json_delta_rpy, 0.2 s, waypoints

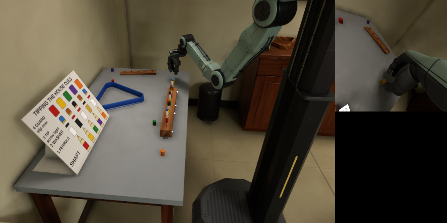R 451 -539 96, 0 1 -100, 48 -88 -1, 30, tips 19 32 148, 31 80 150, 8 81 150, -13 49 80. Base. Camera 390 950 767, 6 -83 -55, -100 -7 1

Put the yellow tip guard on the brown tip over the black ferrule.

{"arm": {"position": {"x": -0.3, "y": -13.8, "z": -25.2}, "rotation": {"roll": -0.4, "pitch": -0.3, "yaw": 3.0}, "thumb": {"thumb_x": -0.1, "thumb_y": 0.1, "thumb_z": 0.0}, "index": {"index_x": 0.0, "index_y": 0.2, "index_z": 0.0}, "middle": {"middle_x": 0.0, "middle_y": 0.1, "middle_z": 0.0}, "ring": {"ring_x": 0.0, "ring_y": 0.0, "ring_z": 0.1}}}
